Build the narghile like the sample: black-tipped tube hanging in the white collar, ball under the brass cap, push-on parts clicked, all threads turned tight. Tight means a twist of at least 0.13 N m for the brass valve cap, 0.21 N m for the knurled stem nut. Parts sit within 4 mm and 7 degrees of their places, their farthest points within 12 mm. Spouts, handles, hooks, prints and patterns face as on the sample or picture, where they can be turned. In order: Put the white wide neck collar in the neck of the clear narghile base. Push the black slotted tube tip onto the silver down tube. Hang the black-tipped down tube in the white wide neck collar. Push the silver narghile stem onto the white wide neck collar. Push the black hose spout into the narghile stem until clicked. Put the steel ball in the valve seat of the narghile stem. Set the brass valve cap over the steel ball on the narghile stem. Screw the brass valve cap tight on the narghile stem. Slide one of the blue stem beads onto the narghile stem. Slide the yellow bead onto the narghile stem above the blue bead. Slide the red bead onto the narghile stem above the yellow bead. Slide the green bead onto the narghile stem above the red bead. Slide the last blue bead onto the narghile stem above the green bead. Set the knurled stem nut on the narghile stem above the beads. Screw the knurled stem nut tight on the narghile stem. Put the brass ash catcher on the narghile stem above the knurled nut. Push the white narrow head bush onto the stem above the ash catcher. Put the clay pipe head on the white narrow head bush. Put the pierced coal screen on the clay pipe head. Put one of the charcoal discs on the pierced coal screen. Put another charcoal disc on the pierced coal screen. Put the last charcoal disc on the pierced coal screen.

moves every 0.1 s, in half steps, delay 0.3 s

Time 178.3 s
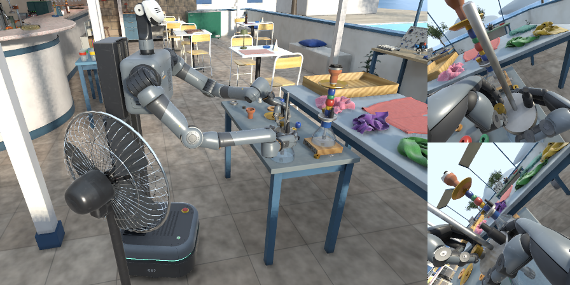C527 R587665592501509600599511498080t516494624i528598624m506583624r484587621e475641533 L585655601506597475403500475019t517472623i525437624m506436624r487459564e493629669

L504500502498512500500t500501500i500499500m500499500
L502500502500466500500i500498500m500498500
L500500502500430500500t500501500i500498500m500498500
L498502500500410500500t500501500i500497500m500497500
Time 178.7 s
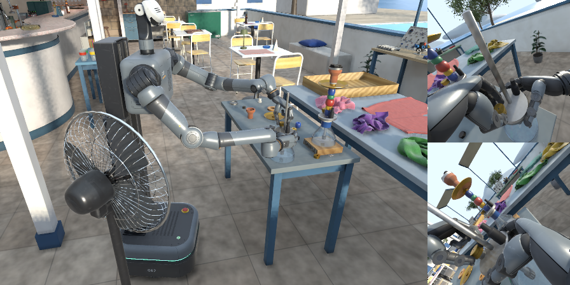C527 R587665592501509600599511498081t516494624i528598624m506583624r484587621e475641533 L585655601491597476406500533020t517473624i525437624m506436624r487459562e495622676

L498502498500402500500t500499500i500499500m500503500r500501503
L500502496500404500500t500495499i500501500m500502500e511512429
L500502496502414500500t501487497i500505499m500505498r500500501
L500502496502448500500t501480495i499509498m500507497r500500497
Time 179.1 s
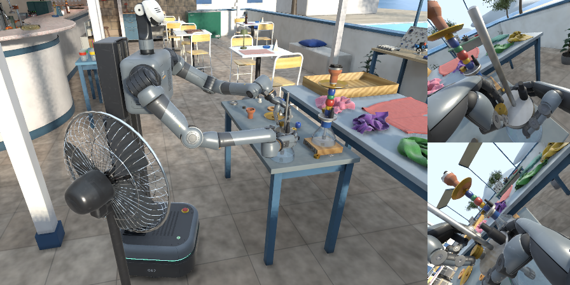C527 R587665592501509600599511498081t516494624i528598624m506583624r484587621e475641533 L585655602502597474401500490025t517475624i525434624m506434624r487459563e493627672

L502502498502488500500t502479494i499508498m500508497
L504502502502534502500r500500497
L506502502500570502500i499508498m500509497r500500497
L506502502500592500500e491486576
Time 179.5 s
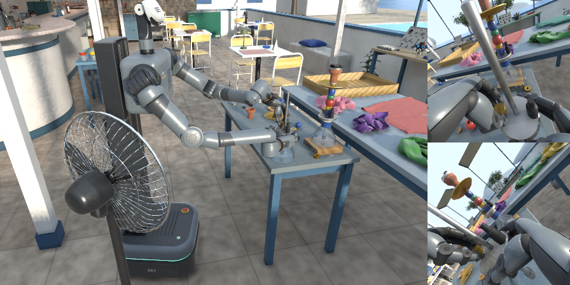C527 R587665592501509600599511498080t516494624i528598624m506583624r484587621e475641533 L585655601517596479423500437020t516472623i525436624m506435624r487460565e494629659

L506502502500602500500r500500497
L506502500498600500500
L506500500498586500500t502486496i500506498m500506498
L506500500498552498500t501495499i500502499m500502499r500500501
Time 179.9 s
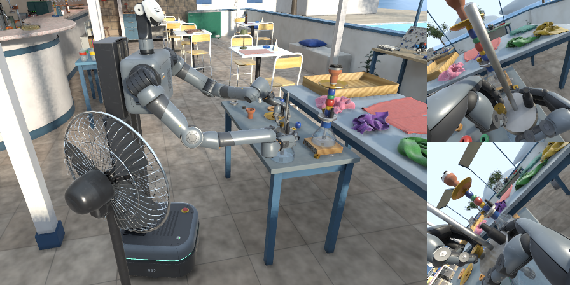C527 R587665592501509600599511498081t516494624i528598624m506583624r484587621e475641533 L585655601506597475403500475019t516472623i525436624m506436624r487460561e493628669

L504500500498514498500t500501500i500499500m500499500
L502500500500468500500t499501500
L500502500500430502500t499501500i500498500m500498500
L498504498500410502500t500501500i500498500m500497500
